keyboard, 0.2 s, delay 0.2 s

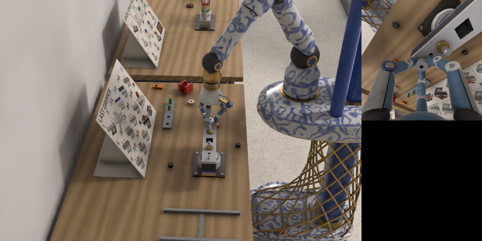R 94 1153 1548, -1 100 0, -97 -1 -23, 22, tips 0 -19 146, 16 10 146, -17 9 146. Base. Camera 2142, -1 60 80, 100 2 0

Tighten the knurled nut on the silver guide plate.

> s1 e23 x15
